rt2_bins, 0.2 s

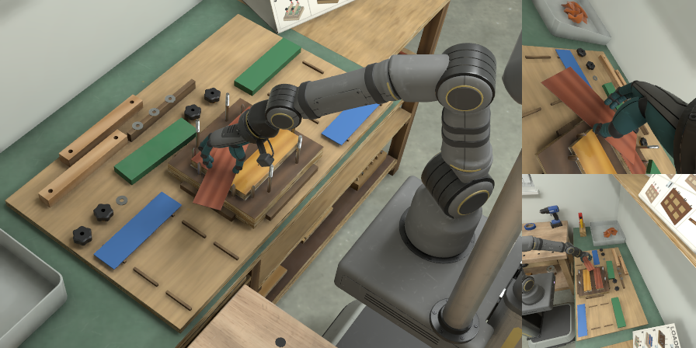R 450 187 159, -1 0 -100, 94 33 -1, 40, tips 12 15 105, 18 66 105, 4 69 106. Base. Camera -124 964 1326, 34 -53 -78, -80 -59 6

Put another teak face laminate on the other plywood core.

0 126 93 135 128 127 101 175 128 128 128 128 128 128 128 128 128 128 128 128
